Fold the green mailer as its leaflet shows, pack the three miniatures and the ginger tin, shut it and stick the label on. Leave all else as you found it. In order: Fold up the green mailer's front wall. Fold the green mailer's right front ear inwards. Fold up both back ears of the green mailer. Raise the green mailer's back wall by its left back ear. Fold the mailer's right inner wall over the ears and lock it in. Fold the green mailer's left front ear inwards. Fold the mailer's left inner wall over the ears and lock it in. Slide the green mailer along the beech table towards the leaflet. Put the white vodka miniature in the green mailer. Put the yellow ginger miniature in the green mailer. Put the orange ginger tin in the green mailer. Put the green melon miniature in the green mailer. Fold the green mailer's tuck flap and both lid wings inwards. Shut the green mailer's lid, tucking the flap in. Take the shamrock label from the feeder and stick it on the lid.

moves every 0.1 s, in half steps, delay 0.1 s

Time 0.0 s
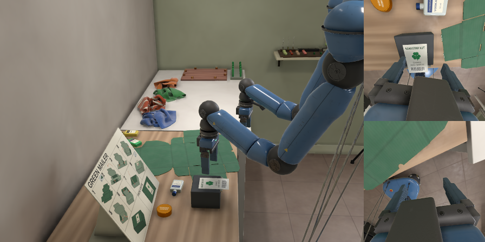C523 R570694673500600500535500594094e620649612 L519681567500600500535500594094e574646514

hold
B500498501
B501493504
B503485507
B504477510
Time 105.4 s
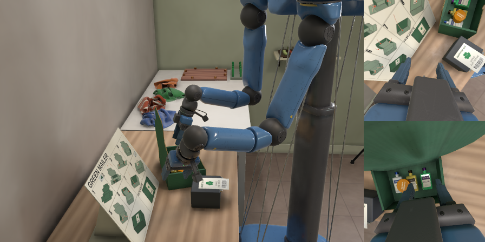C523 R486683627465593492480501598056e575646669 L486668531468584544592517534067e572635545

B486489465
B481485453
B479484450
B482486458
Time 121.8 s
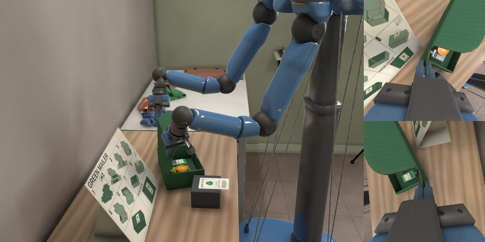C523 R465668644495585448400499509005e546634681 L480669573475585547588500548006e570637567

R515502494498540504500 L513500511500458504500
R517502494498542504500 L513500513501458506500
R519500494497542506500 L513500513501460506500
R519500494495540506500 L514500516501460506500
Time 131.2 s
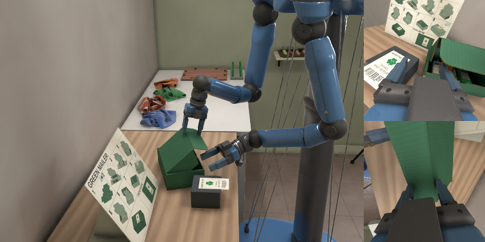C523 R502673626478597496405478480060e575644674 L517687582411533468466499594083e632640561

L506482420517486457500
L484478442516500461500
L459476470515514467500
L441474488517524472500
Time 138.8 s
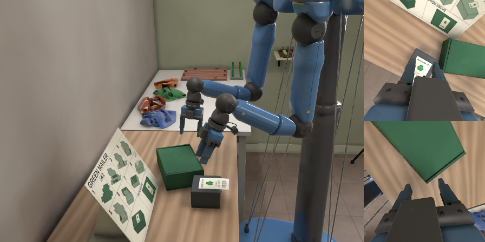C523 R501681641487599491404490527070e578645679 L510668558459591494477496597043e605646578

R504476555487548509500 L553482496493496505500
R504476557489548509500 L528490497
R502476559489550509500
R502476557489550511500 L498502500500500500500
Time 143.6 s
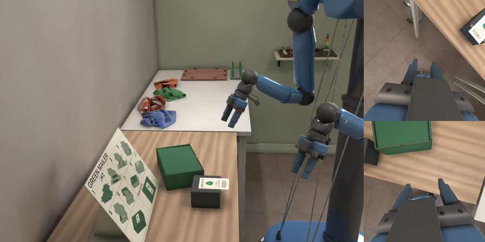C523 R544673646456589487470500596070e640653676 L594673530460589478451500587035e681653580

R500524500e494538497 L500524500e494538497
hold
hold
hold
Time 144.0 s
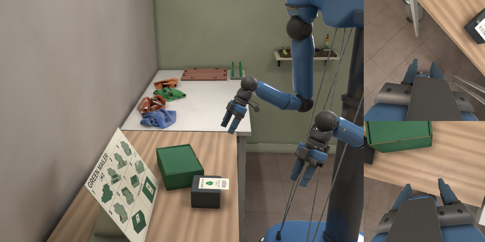C523 R544679646456589487470500596070e639660676 L593679530460589478451500587035e680660580

hold
hold
L494500481490498503500
L486500458479494508500
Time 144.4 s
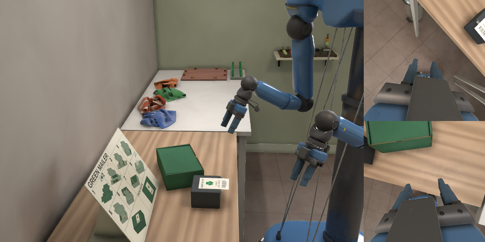C523 R544679646456589487470500596070e639659676 L593679530459588477451500587035e680659580

L482496438469492511500
L480490425461492512500
L474480421454494513500
L472472421448498513500
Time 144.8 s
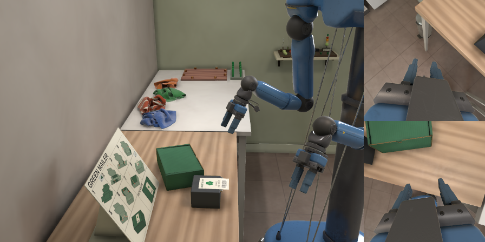C523 R544679646456589487470500596070e639659676 L590678518455578457446515583035e681659580

L471464429446502512500
L470460441447506510500
L468456456447512508500
L463454468447516508500
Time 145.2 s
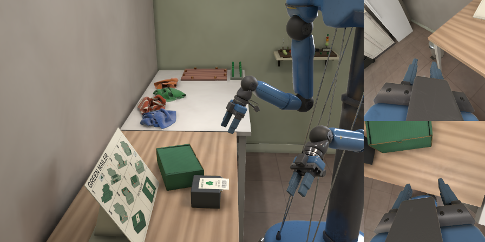C523 R544679646456589487470500596070e639659676 L582670501448548430445543571035e681659580

L460454482449518507500
L456456495449520505500
L455460509451524503500
L452468521454526501500
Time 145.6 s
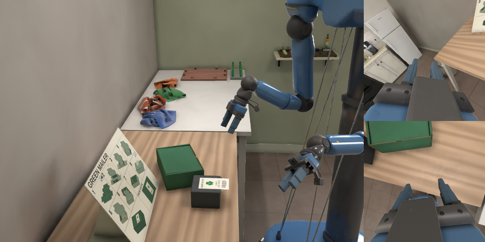C523 R544679646456589487470500596070e639659676 L573660498435518426452567557035e681659580

L450474533456530499500
L449482545458532498500
L450492555460534496500
L451502563460538494500
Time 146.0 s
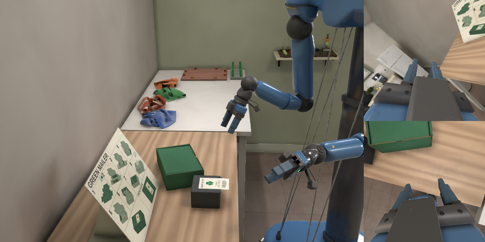C523 R544679646456589487470500596070e639659676 L562655506420496441465584542035e680660579

L454512570463538492500
L458522576467540490500
L461532582469542489500
L469544587469544487500
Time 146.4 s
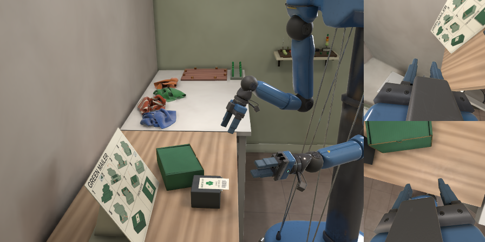C523 R544679646456589487470500596070e639659676 L552658522406489469481595525035e678660578

L476552590471544487500
L483558589475544485500
L491562584480544484500
L498560576482540484500
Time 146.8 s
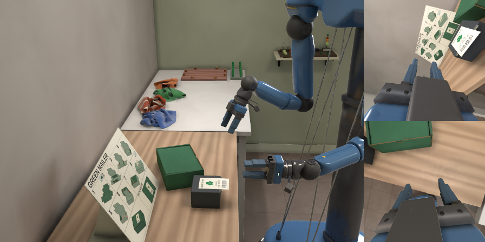C523 R544679646456589487470500596070e639659676 L547670542400496503497600508035e676660577

L504552561485532486500
L506540543491524489500
L504520521497512494500
L501504506498504498500
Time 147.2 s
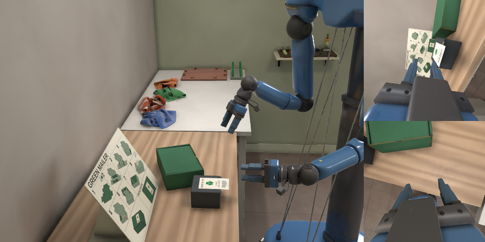C523 R544679646456589487470500596070e639659676 L548681554403507525507600499035e674660576

hold
hold
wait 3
L500500498
hold
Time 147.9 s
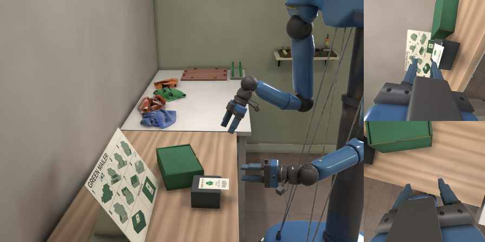C523 R544679646456589487470500596070e639659676 L548681554404507525507600498035e674660576

hold
hold
L492518501
L483538504
L479548506
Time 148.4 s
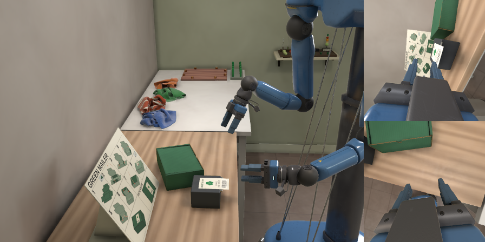C523 R544679646456589487470500596070e639659676 L548681554404507525507600498035e673660575

L479548508
L475540509
L469530509
L467520509
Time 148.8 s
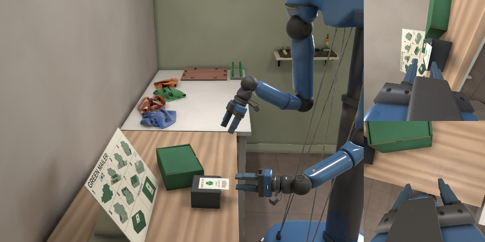C523 R544679646456589487470500596070e639659676 L542692556404507525507600498035e667660572

L467510509
L467504509
L471502509
L483500506
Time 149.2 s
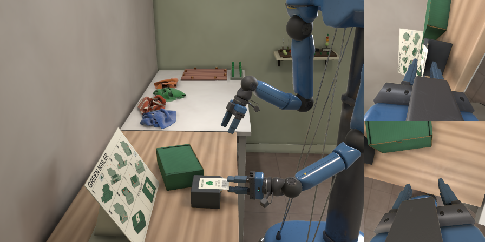C523 R544679646456589487470500596070e639659676 L535695558404507525507600498035e660660570

hold
L500500500
hold
R500500500500500500460 L500500500500500500465
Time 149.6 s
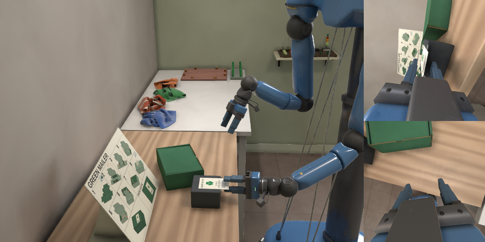C523 R544679646456589487470500596070e639659676 L532696558404507525507600498035e658660569

R500500500500500500460
R500498500500500500460
L500498500
R500500500500500500466
hold
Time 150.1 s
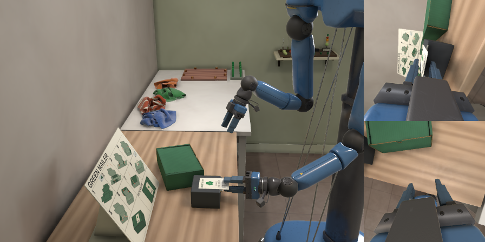C523 R544679646456589487470500596048e639659676 L532696558404507525507600498022e658660569

hold
hold
L502500500
L506488499
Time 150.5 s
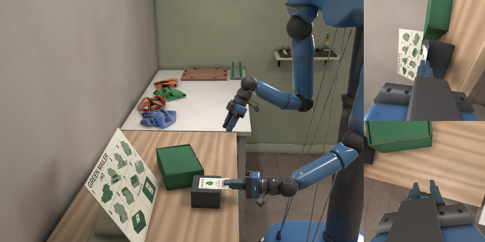C523 R544679646456589487470500596029e639659676 L532695558404507525507600498000e658660569

L510474499
L516462498
L518456498
R502498500 L522450498
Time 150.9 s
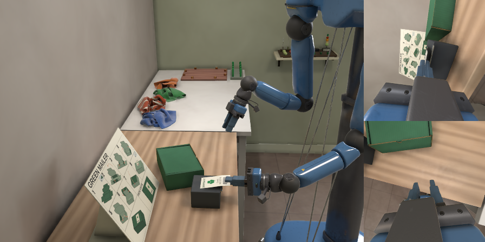C523 R543679646456589487470500596029e639660676 L534690558404507525507600498000e662660570

L524446499
L524446497
R496500500500498500500 L520452500
R472500495504484500500 L502466516502502504500
